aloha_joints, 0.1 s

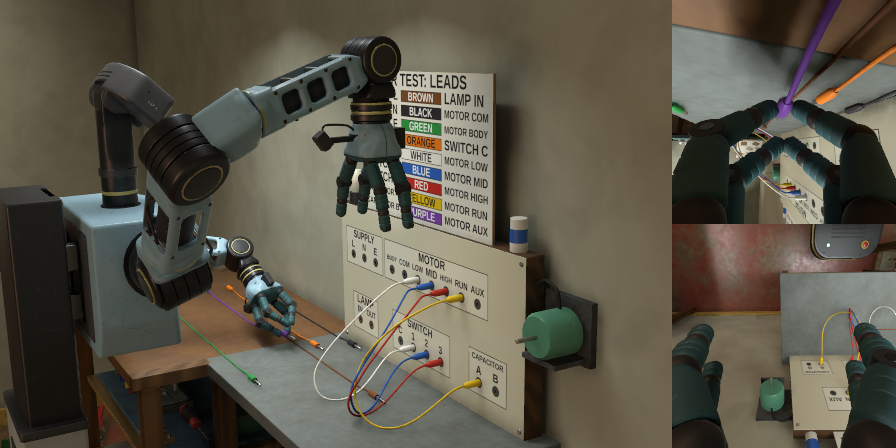R joints 18 136 4 93 -42 109 95, 320 -419 444, 0 0 -100, 0 100 0, 112, tips 19 -66 131, 19 66 131, -19 66 131, -19 -66 131. L joints 22 71 -36 96 120 -59 -167, 467 263 54, 19 -74 -64, 97 25 0, 9, tips 19 13 130, 19 -12 130, -19 -6 130, -19 7 130. Torso joints 683. Base. Camera -302 -1512 691, 45 87 -20, 89 -46 -3
[0.388, 1.234, -0.637, 1.675, 2.093, -1.029, -2.913, 0.08, 0.019, 0.013, 0.130, 0.019, -0.012, 0.130, -0.019, -0.006, 0.130, -0.019, 0.007, 0.130, 0.312, 2.371, 0.071, 1.622, -0.740, 1.895, 1.662, 1.00, 0.019, -0.066, 0.131, 0.019, 0.066, 0.131, -0.019, 0.066, 0.131, -0.019, -0.066, 0.131, 0.683, 0.000, 0.000, 0.000]

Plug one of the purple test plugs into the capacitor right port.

[0.394, 1.248, -0.626, 1.691, 2.101, -1.039, -2.897, 0.00, 0.018, 0.011, 0.130, 0.019, -0.007, 0.128, -0.019, -0.001, 0.128, -0.019, 0.002, 0.128, 0.311, 2.371, 0.071, 1.622, -0.740, 1.894, 1.662, 1.00, 0.019, -0.066, 0.131, 0.019, 0.066, 0.131, -0.019, 0.066, 0.131, -0.019, -0.066, 0.131, 0.683, 0.000, 0.000, 0.000]
